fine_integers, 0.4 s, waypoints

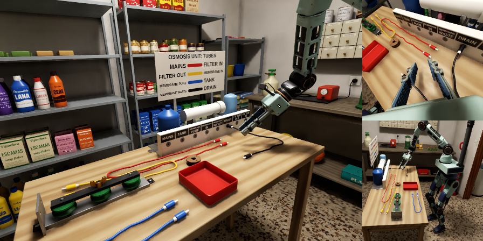R 488 -221 91, 58 40 -71, 57 -82 0, 36. Camera 182 513 379, 64 -70 -30, -75 -66 -4
48754,-22124,9078,-25951,-8052,-10598,3649

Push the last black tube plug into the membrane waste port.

44726,-17998,6936,-21735,-13227,-9539,3649
